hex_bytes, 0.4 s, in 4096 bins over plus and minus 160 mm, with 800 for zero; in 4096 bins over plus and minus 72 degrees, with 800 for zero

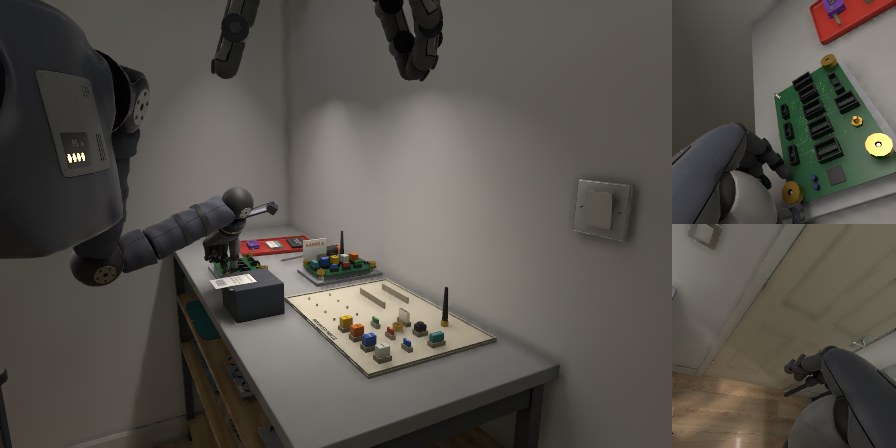R -10 -40 304, 0 100 0, 100 0 6, 96, tips 15 -12 123, 21 106 124, 4 106 125, -13 107 122, -28 104 102. L -278 372 1125, 0 100 0, 62 0 -79, 15, tips 15 -26 124, 16 -68 125, 7 -43 74, -10 -40 66, -21 -39 59. Base. Camera 414, 0 21 98, 100 0 0

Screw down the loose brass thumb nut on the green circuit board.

800800800800800800000800800800800800800800800800800800800800800800800800800800800800FFF7F97C47F87FB8567FF800800800800800800800800800800800800
